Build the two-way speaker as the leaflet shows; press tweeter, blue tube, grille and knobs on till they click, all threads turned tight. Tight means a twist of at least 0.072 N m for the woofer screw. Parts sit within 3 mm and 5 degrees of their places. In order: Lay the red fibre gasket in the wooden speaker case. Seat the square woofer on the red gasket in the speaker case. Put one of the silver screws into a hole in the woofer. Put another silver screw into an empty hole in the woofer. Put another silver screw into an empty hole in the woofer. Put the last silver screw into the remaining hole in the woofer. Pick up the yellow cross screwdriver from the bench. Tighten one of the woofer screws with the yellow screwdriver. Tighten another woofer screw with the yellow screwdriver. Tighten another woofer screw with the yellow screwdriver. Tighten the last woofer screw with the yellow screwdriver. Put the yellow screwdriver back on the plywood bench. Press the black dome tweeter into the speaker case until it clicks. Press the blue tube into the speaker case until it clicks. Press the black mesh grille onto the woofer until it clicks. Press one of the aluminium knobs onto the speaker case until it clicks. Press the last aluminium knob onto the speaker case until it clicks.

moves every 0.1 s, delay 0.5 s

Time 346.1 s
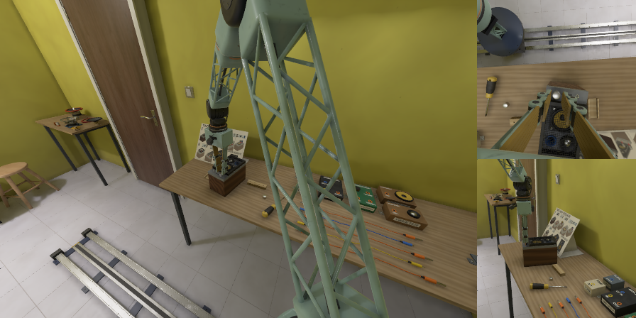C532 R474633431500600500420500561023e507473347 E476532

R500508500
R500510500
R500511500
R500514500
R500516500
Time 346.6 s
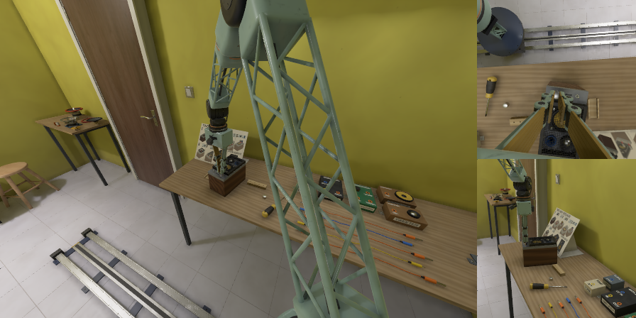C532 R474633431500600500420500561012e507473347 E476532

hold
hold
R500508500
R500499500
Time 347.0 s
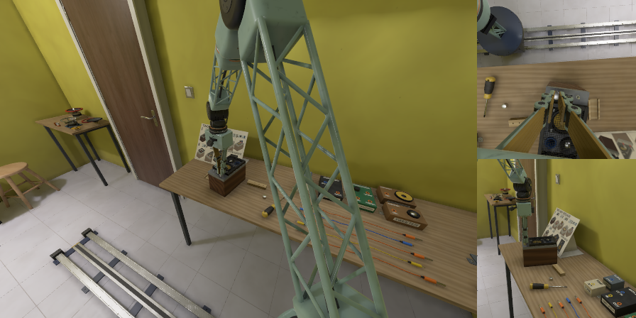C532 R473635431500600500420500561012e506474348 E476532

R500492500
R504485499500501500528
R524483495501504501500
R547487491502507502500
R560497489502508503500
R561511490501509502500
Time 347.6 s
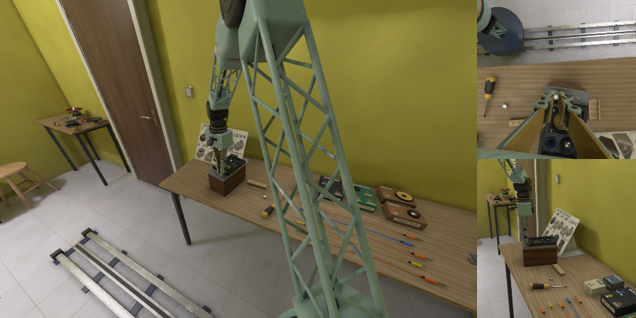C532 R474634431500600499420500561011e507474347 E476532

R558526491499509499500
R554535492498508498500
R550541493498507497500
R549544494499506497500
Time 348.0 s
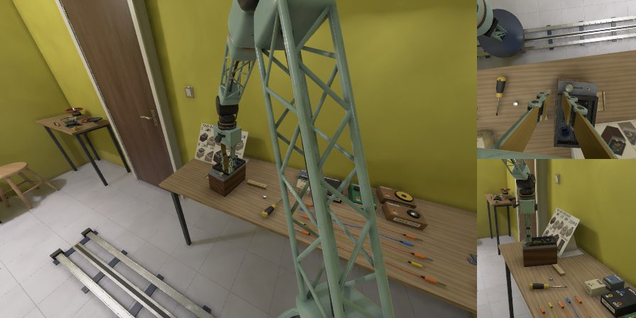C532 R487629428498600502425497566038e514469342 E476532

R546545495499506497500
R545544494499506497500
R537537495500505497500
R528527497500504497500
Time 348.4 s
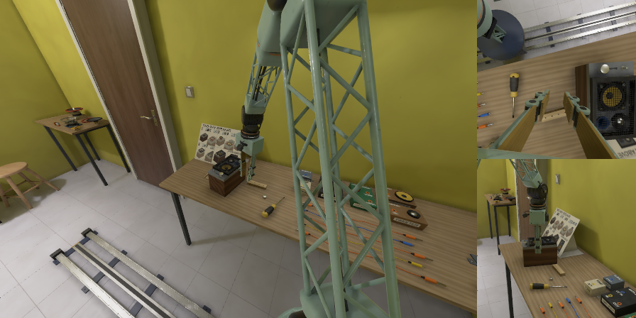C532 R512641424496600501434496575040e527468344 E476532

R515515498
hold
hold
hold
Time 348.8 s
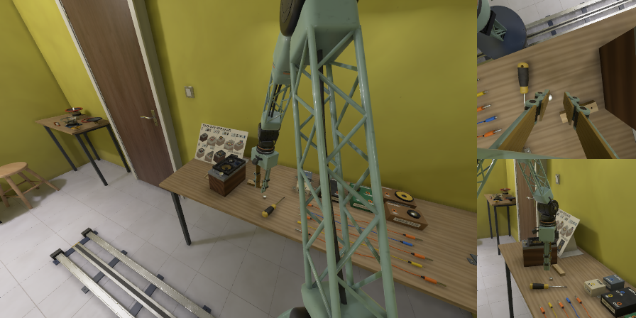C532 R532660422498600500441499581040e536476356 E476532

R500501500
hold
hold
hold
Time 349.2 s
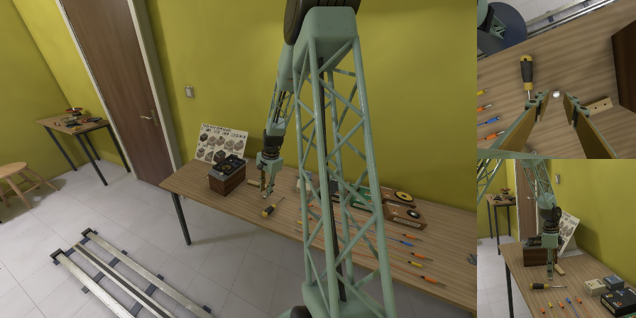C532 R538665421499600500443500582040e540479361 E476532

R500508500
R500516501
R500519501
R500515500501500500500
R500509500
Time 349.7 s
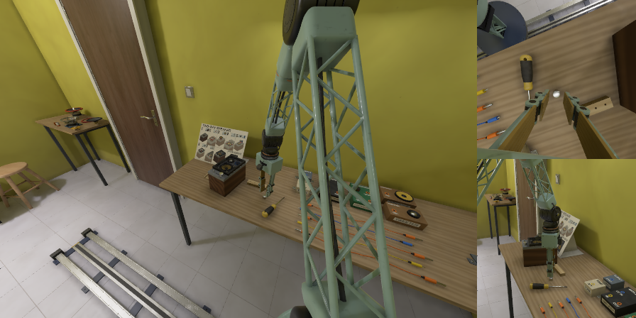C532 R538665421500600500443500582040e539479361 E476532

hold
hold
R500500500500500500471
hold
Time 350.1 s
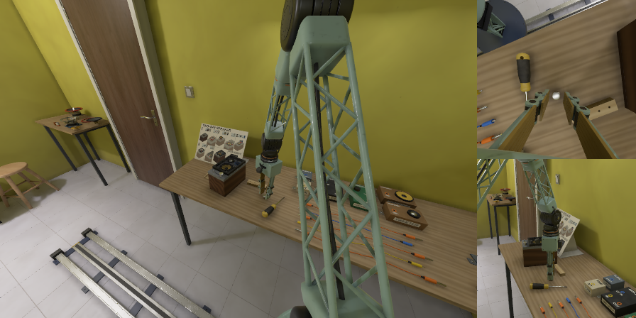C532 R538671421500600499443501582040e539483365 E476532

R500501500
hold
hold
hold
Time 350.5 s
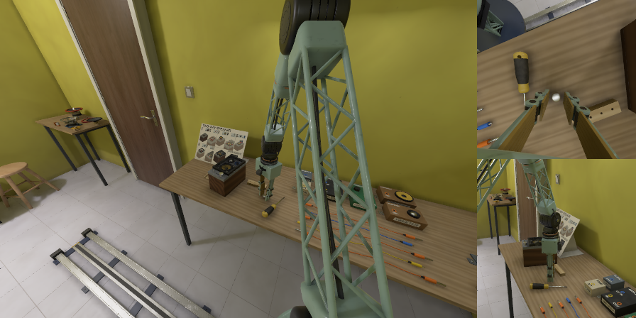C532 R538673421500600500443500582039e539484366 E476532

hold
hold
hold
hold
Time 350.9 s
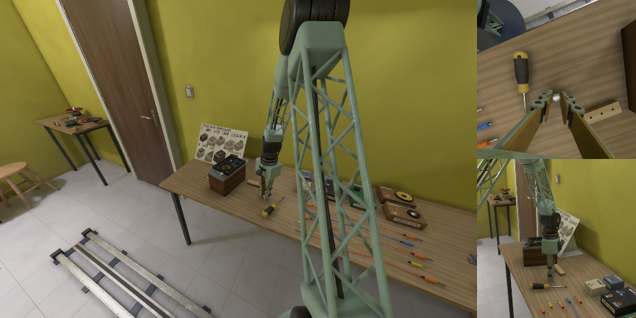C532 R538673421500600500443500582021e539484367 E476532

R500489500
R497477501
R483466503501498500500
R467461507501495500500
R458455508501494500500
R456455509501494501500
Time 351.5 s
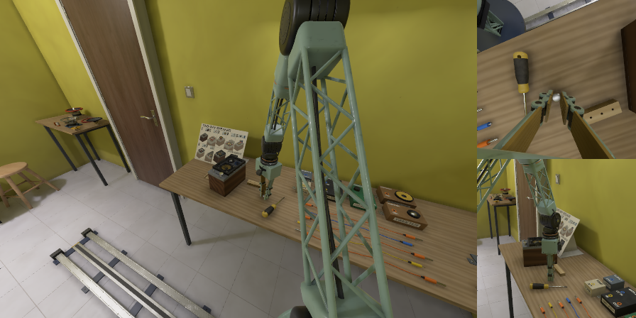C532 R538673421500600500443500582021e539484367 E476532

R455455510501494502500
R454457510501494502500
R451460511501494502500
R448464512501494502500
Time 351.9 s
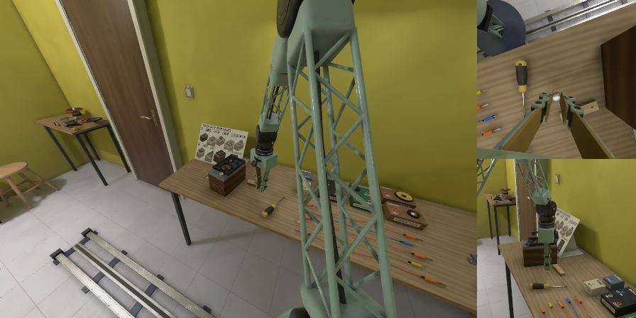C532 R528657424501600502439499580021e535476357 E476532

R444473514500493502500
R441483516499493502500
R439496517498493501500
R440506516498493501500
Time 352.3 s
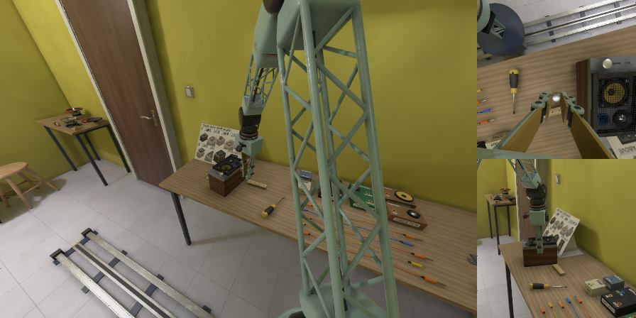C532 R508637428500600505433497574021e525469345 E476532

R445513516498494501500
R455516513498495501500
R474515508
R491511503
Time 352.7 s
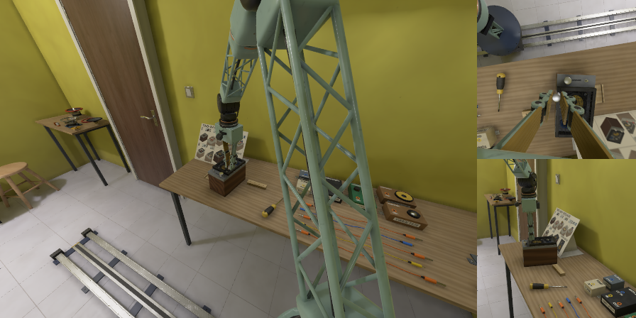C532 R483626434500600504426497567021e515468342 E476532

R500506500501500502500
hold
hold
hold
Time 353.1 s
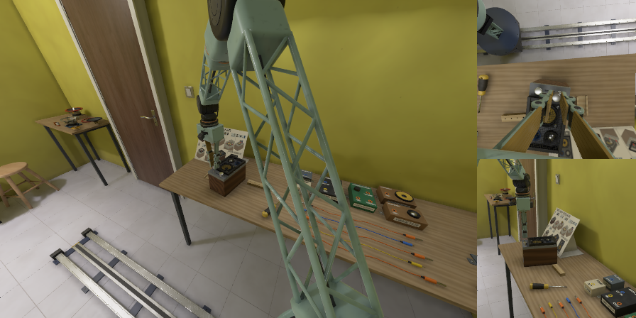C532 R461631440502600499420502561021e501478351 E476532

hold
hold
hold
R500501500
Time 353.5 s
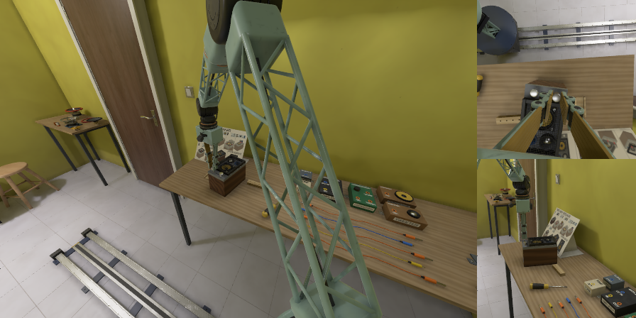C532 R460633440500600500420500560021e500480352 E476532

R501503501
R501504501
R500505501
R500505500
R500505500
R500500500
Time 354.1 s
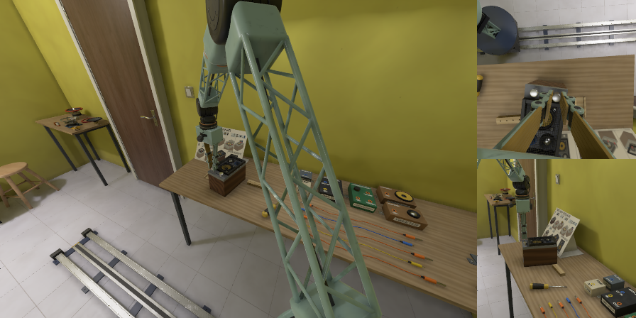C532 R461634440500600500420500560021e500480353 E476532

hold
hold
hold
hold
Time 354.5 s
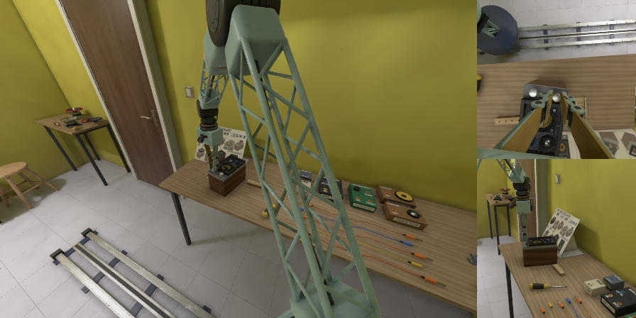C532 R461635440500600500420500560021e499481354 E476532

hold
hold
R500502500
R500505500
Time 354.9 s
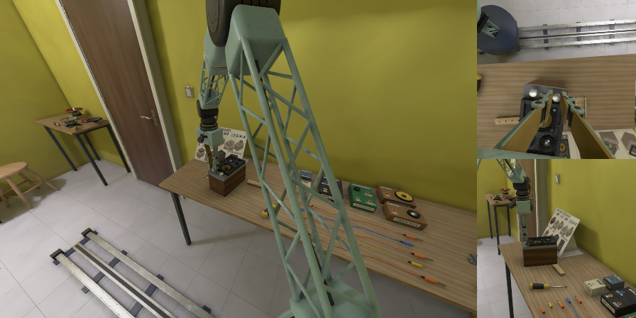C532 R461635440500600500420500560021e499481354 E476532

R500507500
R500508500
R500503500
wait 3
R500500501500500500512
hold
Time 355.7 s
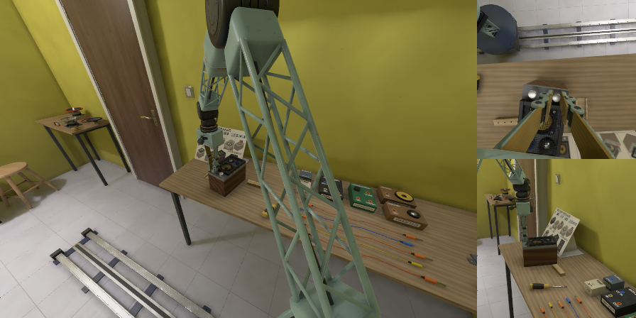C532 R461638440500600500420500560021e499481354 E476532

hold
hold
R500498500
R500490500
R500484499
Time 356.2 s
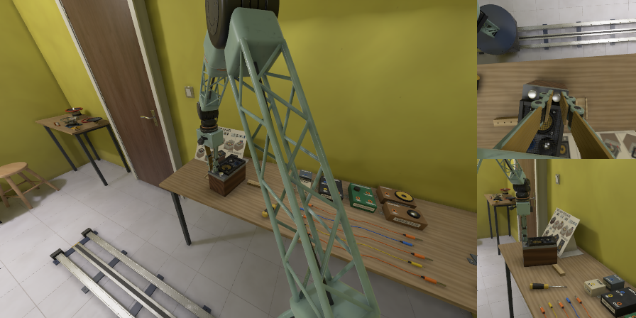C532 R461638440500600500420500560021e499482355 E476532

R500488499
hold
hold
R500500500500500500479
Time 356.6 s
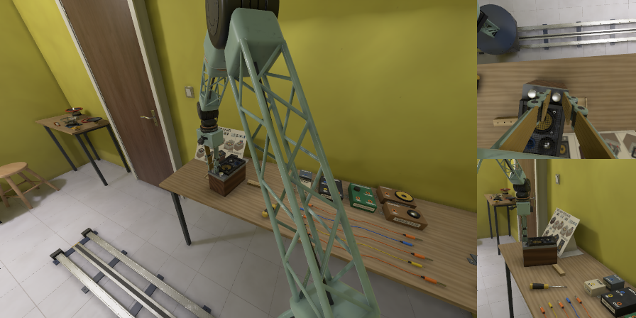C532 R461637441500600500420500560033e499482355 E476532

R500500500
hold
hold
hold
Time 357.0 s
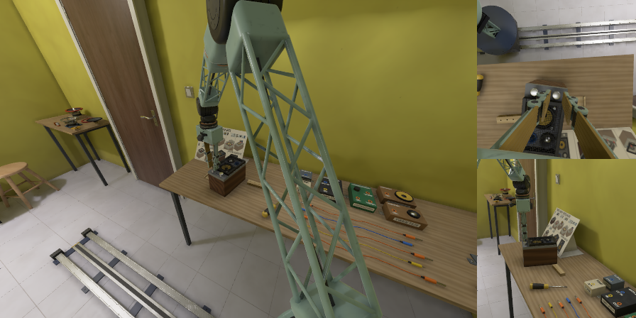C532 R461633440500600500420500560033e500480352 E476532

hold
R500501500
R500504500
R500507500
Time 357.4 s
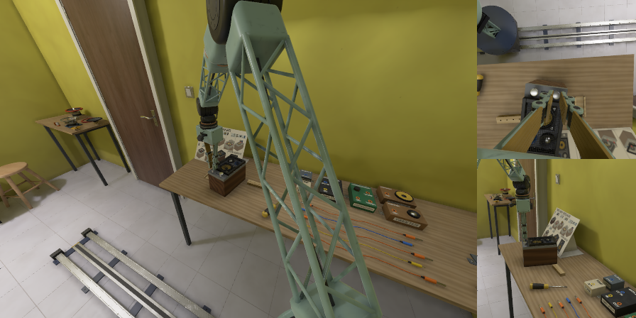C532 R461633440500600500420500560012e500480352 E476532

R500509500
R500510500
R500513500
R500515500
R500516500
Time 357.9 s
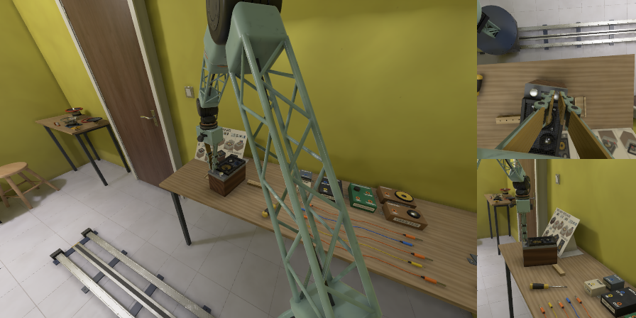C532 R461634440500600500420500560012e500480353 E476532

hold
hold
R500507500
R500497500
R500486500
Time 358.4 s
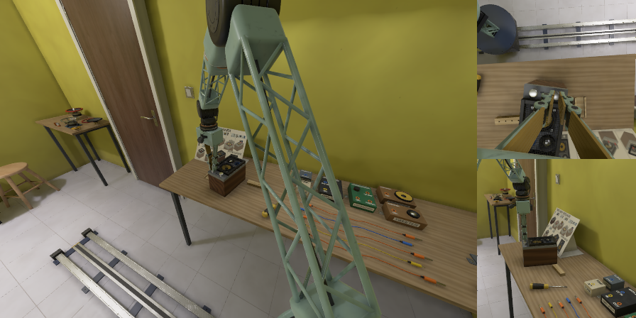C532 R460635441500600500420499560012e499481354 E476532

R500474500
R500464500
R500458500500500500540
R500452500500500500540
R500453500499500500540
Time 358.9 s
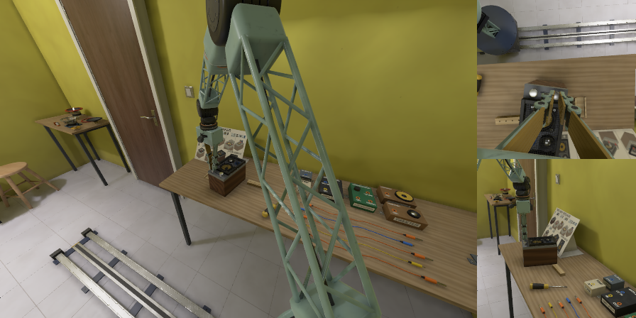C532 R461634440500600500420500560012e499480353 E476532

R500462500499500500540
R500474500499500499540
R500487500499500499536
R500497501
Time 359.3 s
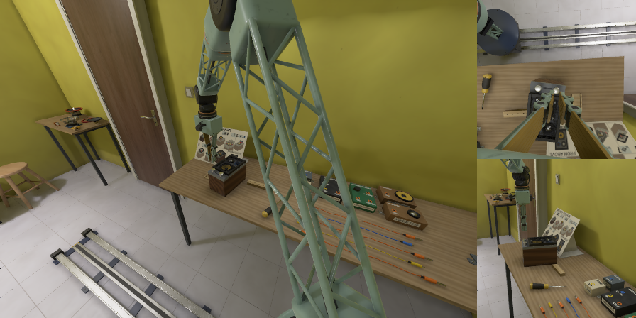C532 R461617440500600501420499560018e502475347 E476532

hold
hold
hold
hold
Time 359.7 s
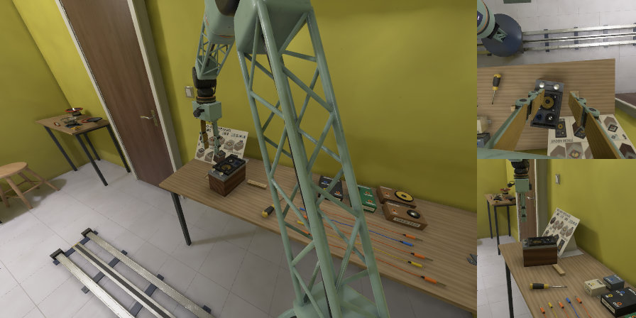C532 R461602440500600500420500560075e505470341 E476532

hold
hold
hold
hold
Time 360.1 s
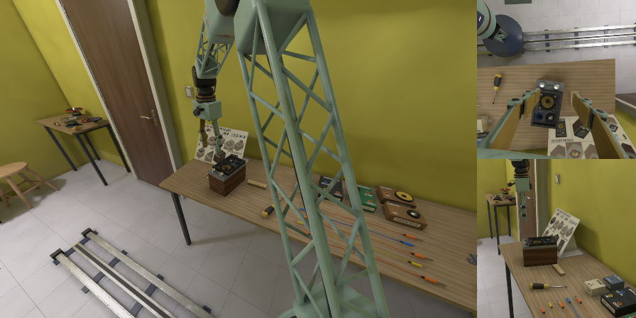C532 R461602440500600500420500560089e505471341 E476532

hold
hold
hold
hold
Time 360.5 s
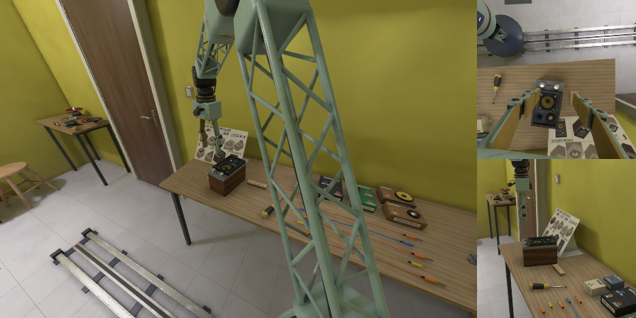C532 R461602440500600500420500560089e505471341 E476532

hold
hold
hold
hold
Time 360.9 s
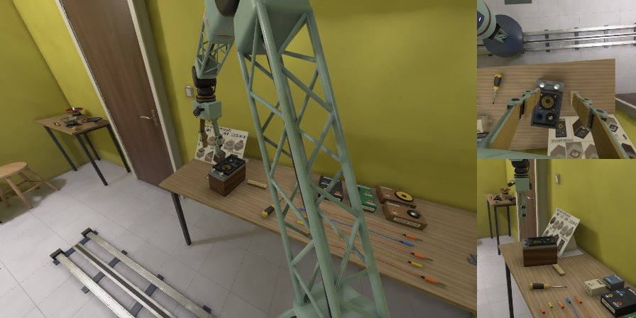C532 R461602440500600500420500560089e505471341 E476532

done
